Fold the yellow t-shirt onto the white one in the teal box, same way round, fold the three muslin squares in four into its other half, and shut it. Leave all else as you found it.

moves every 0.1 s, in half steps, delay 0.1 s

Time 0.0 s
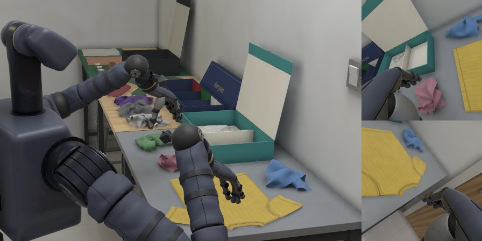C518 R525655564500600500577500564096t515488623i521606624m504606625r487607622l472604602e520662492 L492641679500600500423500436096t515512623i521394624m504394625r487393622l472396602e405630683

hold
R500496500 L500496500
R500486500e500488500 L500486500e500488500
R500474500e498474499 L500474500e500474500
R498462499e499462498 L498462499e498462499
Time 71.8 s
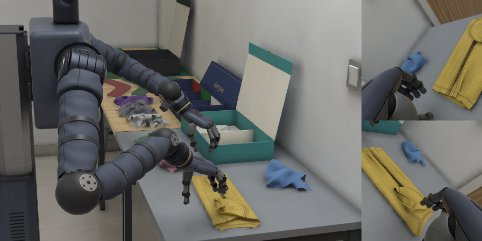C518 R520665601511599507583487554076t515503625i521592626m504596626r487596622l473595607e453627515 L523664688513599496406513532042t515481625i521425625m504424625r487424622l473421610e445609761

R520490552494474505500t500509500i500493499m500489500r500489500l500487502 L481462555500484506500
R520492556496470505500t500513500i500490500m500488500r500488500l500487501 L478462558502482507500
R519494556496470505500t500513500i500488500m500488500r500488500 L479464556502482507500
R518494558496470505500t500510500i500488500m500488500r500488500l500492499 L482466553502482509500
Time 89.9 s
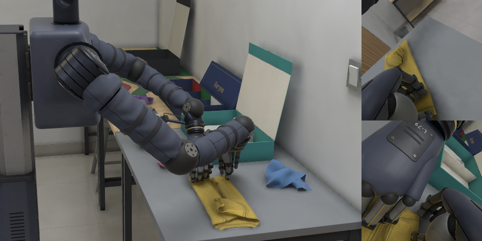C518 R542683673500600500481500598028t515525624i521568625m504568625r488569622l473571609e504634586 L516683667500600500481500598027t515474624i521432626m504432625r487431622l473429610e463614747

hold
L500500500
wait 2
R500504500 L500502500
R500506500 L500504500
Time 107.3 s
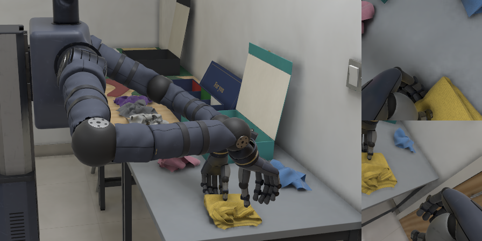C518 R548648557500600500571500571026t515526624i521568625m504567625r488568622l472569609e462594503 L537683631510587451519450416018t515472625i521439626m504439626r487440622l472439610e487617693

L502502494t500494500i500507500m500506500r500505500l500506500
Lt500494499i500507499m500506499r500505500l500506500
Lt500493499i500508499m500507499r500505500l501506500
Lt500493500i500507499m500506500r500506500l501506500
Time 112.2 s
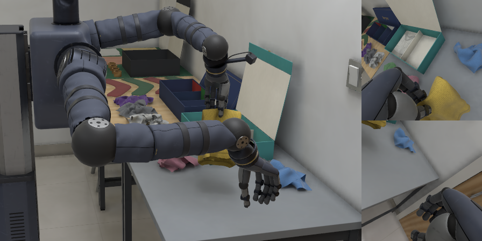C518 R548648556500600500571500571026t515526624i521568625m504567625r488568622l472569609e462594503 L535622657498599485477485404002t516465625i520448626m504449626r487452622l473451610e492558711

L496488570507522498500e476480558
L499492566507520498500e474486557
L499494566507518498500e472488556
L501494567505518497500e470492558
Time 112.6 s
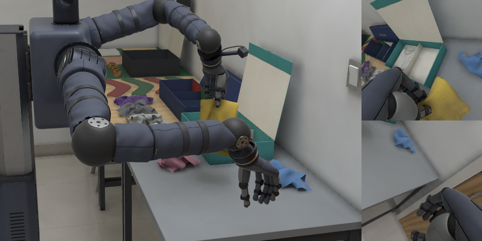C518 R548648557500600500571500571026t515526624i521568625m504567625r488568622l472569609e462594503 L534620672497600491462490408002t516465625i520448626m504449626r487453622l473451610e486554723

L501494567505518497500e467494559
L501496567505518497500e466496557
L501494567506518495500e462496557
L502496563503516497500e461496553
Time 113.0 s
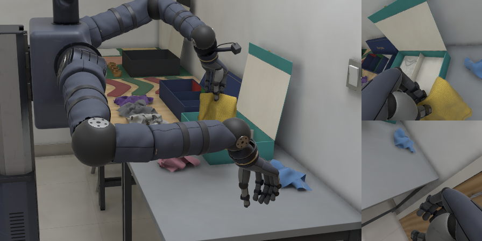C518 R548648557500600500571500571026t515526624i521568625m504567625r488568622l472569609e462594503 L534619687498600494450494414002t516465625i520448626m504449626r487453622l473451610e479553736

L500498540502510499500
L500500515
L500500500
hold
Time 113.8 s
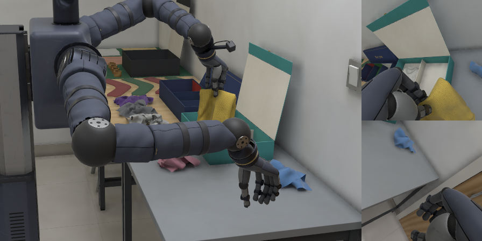C518 R548648557500600500571500571026t515526624i521568625m504567625r488568622l472569609e462594503 L534618694499600496445496417002t516465625i520448626m504449626r487453622l473451610e476553740

L503496557503516497500
L503496574503518497500
L503498574504518495500
L503498572506518495500
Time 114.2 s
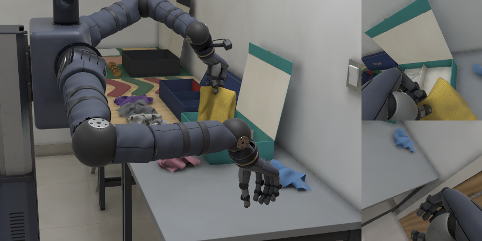C518 R548648557500600500571500571026t515526624i521568625m504567625r488568622l472569609e462594503 L535618706501600498436499423002t516465625i520448626m504449626r487453622l473451610e467555750

L504498568505518497500e450504541
L506498569505518497500e449504539
L506498569504518495500e449510537
L506498571504518495500
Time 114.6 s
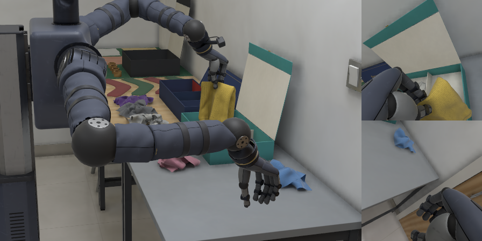C518 R548649556500600500571500571026t515526624i521568625m504567625r488568622l472569609e462594503 L537617721503600501426503432002t517465625i520448626m504449626r487453622l473451610e456556758

L505498573506518495500
L506500571505518497500
L506500569503518497500
L508498569504516495500
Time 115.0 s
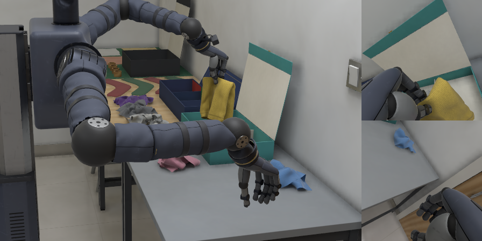C518 R548648557500600500571500571026t515526624i521568625m504567625r488568622l472569610e462594503 L538617736506600504418507443001t517465625i520448626m504449626r487453622l473451610e446560765

L508500569504514495500e461510517
L506502569502514494500
L509502567502514494500
L509504567502512494500
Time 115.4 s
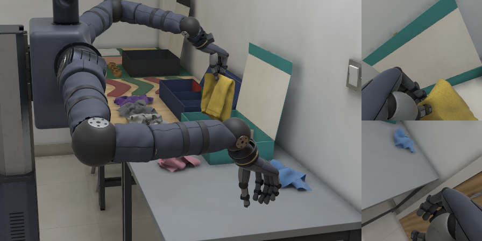C518 R548648557500600500571500571026t515526624i521568625m504567625r488568622l472569609e462594503 L540617751510599505413511453001t517465625i520448626m504449626r487453622l473451610e438563768

L511504568502512494500
L510504570502512494500
L513504569504514495500
L513506569504514495500e491506503
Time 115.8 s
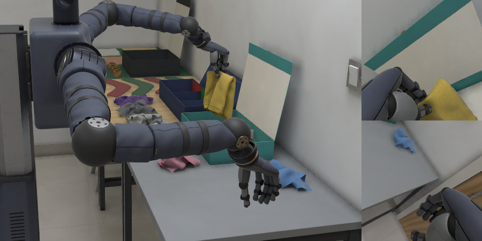C518 R548648557500600500571500571026t515526624i521568625m504567625r488568622l472569609e462594503 L542618765514599505409515461001t517465625i520448626m504449626r487453622l473451610e434567770

L513508569502512494500e493504502
L513506569502512494500
L511508566502512494500
L511506553502510494500
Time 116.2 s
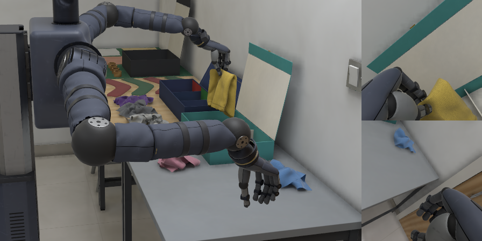C518 R548648557500600500571500571026t515526624i521568625m504567625r488568622l472569609e462594503 L545620780518598505406519471001t517464625i520448626m504449626r487453622l473451610e434568770

L507504538503508497500
L504500520
L500500506
hold
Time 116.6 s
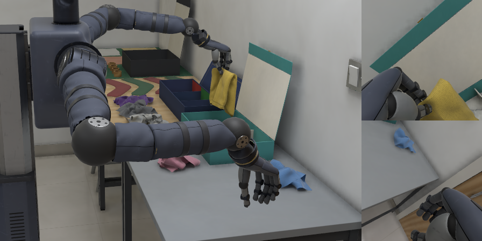C518 R548648557500600500571500571026t515526624i521568625m504567625r488568622l472569609e462594503 L547621787520598505405521475001t518464625i520448626m504449626r487453622l473451610e435570770

hold
hold
hold
hold
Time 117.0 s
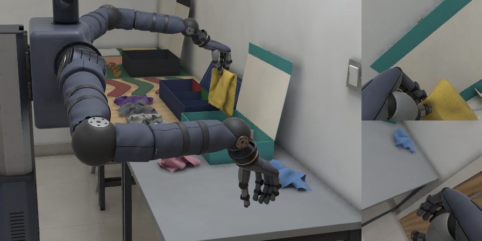C518 R548648557500600500571500571026t515526624i521568625m504567625r488568622l472569609e462594503 L547621787520598505405521475001t518464625i520448626m504449626r487453622l473451610e435570770

hold
hold
hold
hold
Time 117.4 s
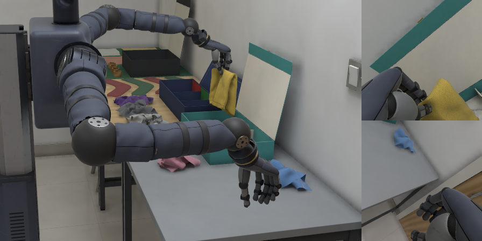C518 R548648557500600500571500571026t515526624i521568625m504567625r488568622l472569609e462594503 L547621787520598505405521475001t518464625i520448626m504449626r487453622l473451610e435570770

hold
hold
hold
hold
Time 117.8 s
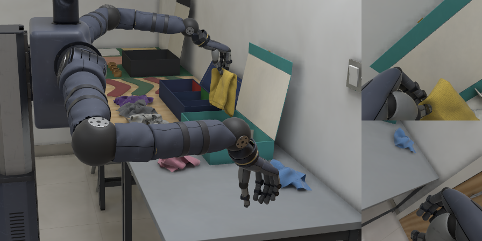C518 R548648557500600500571500571026t515526624i521568625m504567625r488568622l472569609e462594503 L547621787520598505405521475001t518464625i520448626m504449626r487453622l473451610e435570770

hold
hold
hold
hold
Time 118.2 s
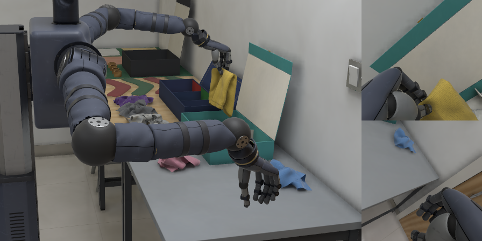C518 R548648557500600500571500571026t515526624i521568625m504567625r488568622l472569609e462594503 L547621787520598505405521475001t518464625i520448626m504449626r487453622l473451610e435570770

hold
hold
hold
hold
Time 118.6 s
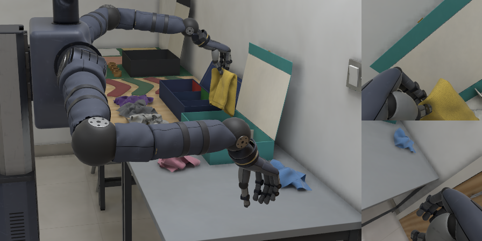C518 R548648557500600500571500571026t515526624i521568625m504567625r488568622l472569609e462594503 L547621787520598505405521475001t518464625i520448626m504449626r487453622l473451610e435570770

hold
hold
hold
hold
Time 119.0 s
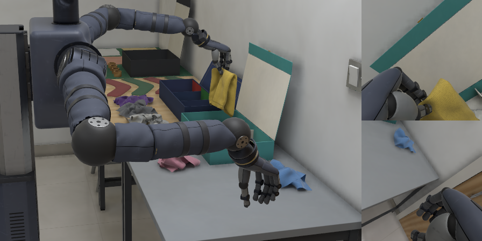C518 R548648557500600500571500571026t515526624i521568625m504567625r488568622l472569609e462594503 L547621787520598505405521475001t518464625i520448626m504449626r487453622l473451610e435570770

hold
hold
hold
L508502500499504498500
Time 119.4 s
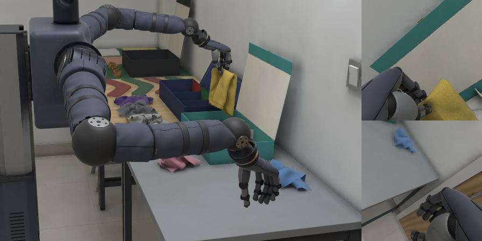C518 R548648557500600500571500571026t515526624i521568625m504567625r488568622l472569609e462594503 L547621787520598505405521475001t518464625i520448626m504449626r487453622l473451610e435570770

L518508503500510494500
L526514504501514490500
L532518505502516488500
L531522507502518488500
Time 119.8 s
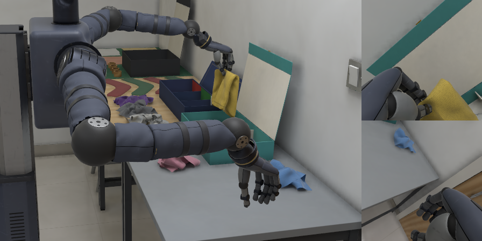C518 R548648557500600500571500571026t515526624i521568625m504567625r488568622l472569609e462594503 L551623787525597504405526482001t518464625i520448626m504449626r487453622l473451610e438573770

L529524507502518486500
L524526505502518486500
L519528506502518486500
L515532505502514486500
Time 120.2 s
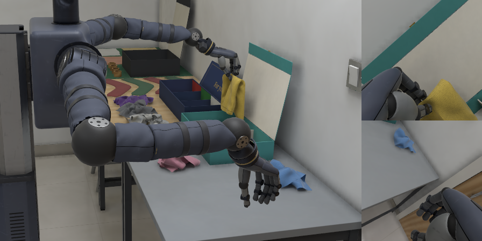C518 R548648557500600500571500571026t515526624i521568625m504567625r488568622l472569609e462594503 L557628788535594501406535495001t518464625i520448626m504449626r487453622l473451610e443582768

L513538506502508488500
L511540505502506488500
L510542503500506487500
L504538501499504489500
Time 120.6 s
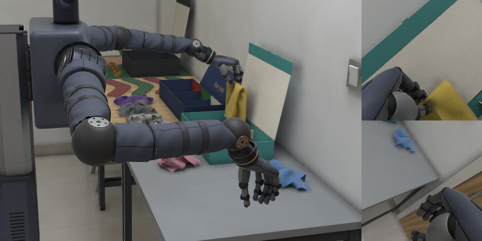C518 R548648557500600500571500571026t515526624i521568625m504567625r488568622l472569609e462594503 L561636790543590499410543502001t518464625i520447626m504449626r487453622l473451610e445592766

L496534499501504490500
L478526496502502488500
L464522493500500487500
L459518490499500489500
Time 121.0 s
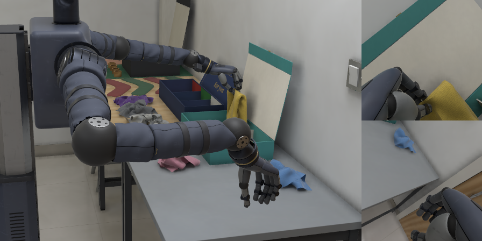C518 R548649557500600500571500571026t515526624i521568625m504567625r488568622l472569609e462594503 L559643789550587498414550504001t518464625i520447626m504449626r487453622l473451610e439599767

L459518490498500491500
L461516490500500494500
L466516490500500494500e458526502
L473512492500502494500e465526498
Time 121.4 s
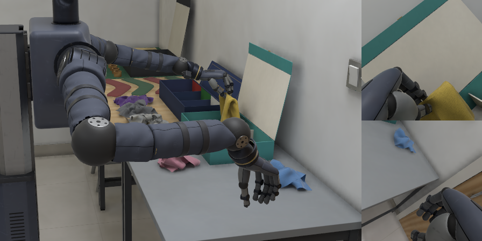C518 R548648557500600500571500571026t515526624i521568625m504567625r488568622l472569609e462594503 L550646787555583498417555503001t518464625i520447626m504449626r487453622l473451610e429604768

L478510496e476522497
L488504498e488510498
Le496504499
hold
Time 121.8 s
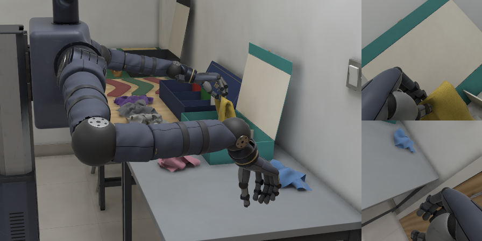C518 R548648557500600500571500571026t515526624i521568625m504567625r488568622l472569609e462594503 L547648786557582498418557504001t518464625i520447626m504449626r487453622l473451610e426606768

hold
hold
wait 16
L494500498
L487504496
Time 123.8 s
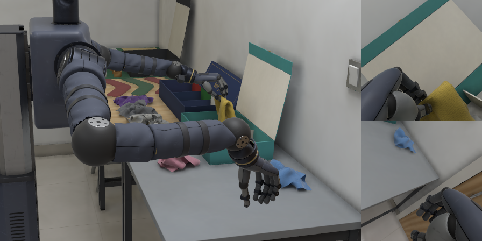C518 R548648557500600500571500571026t515526624i521568625m504567625r488568622l472569609e462594503 L546648786557582497418557504001t518464625i520447626m504449626r487453622l473451610e425606768

L477506493
L473508492
L471508493
L473512492
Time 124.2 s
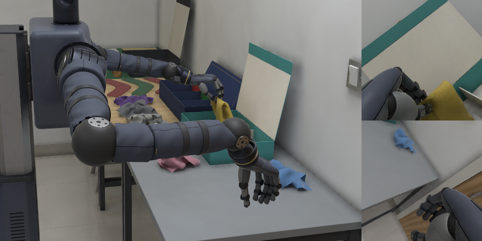C518 R548648557500600500571500571026t515526624i521568625m504567625r488568622l472569609e462594503 L541650784557582498418557504001t518464625i520447626m504449626r487453622l473451610e420606768

L473514492e472514496
L475514492498498499500e473518494
L475516492
L477516493500498500500
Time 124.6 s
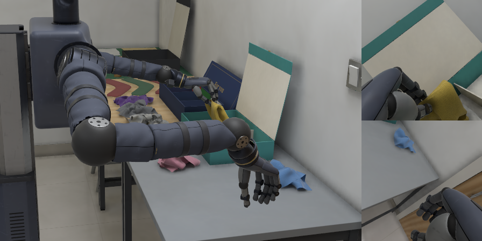C518 R548648557500600500571500571026t515526624i521568625m504567625r488568622l472569609e462594503 L536653783557582497418557502001t518464625i520447626m504449626r487453622l473451610e414609767

L479518494
L479522494500498500500
L479524494500498500500
L481524494500496500500
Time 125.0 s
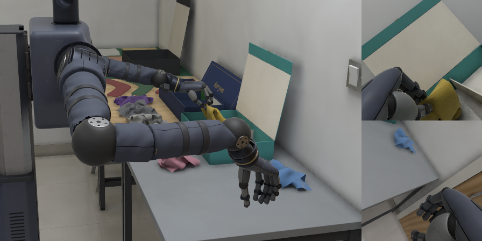C518 R548648557500600500571500571026t515526624i521568625m504567625r488568622l472569609e462594503 L531657782557582499418557501001t518464625i520447626m504449626r487453622l473451610e410611766

L487520496
L490514499
L494508498
hold
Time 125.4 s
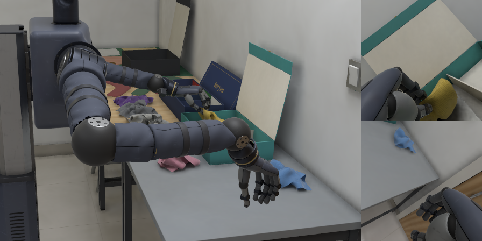C518 R548648557500600500571500571026t515526624i521568625m504567625r488568622l472569609e462594503 L529661781557582500418557500001t518464625i520447626m504449626r487453622l473451610e408613765

hold
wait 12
L498504499
L494508498499498502500
L492514498501498504500
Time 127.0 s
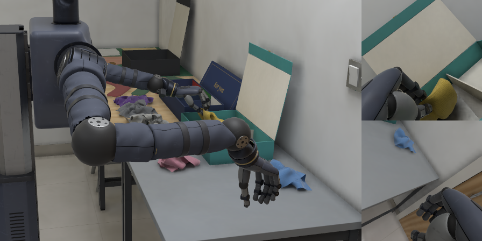C518 R548648557500600500571500571026t515526624i521568625m504567625r488568622l472569609e462594503 L528661781557582500418557500001t518464625i520447626m504449626r487453622l473451610e407614765

L490516497501498504500
L489518497501498504500
L488518498500498506500
L488518498500498506500
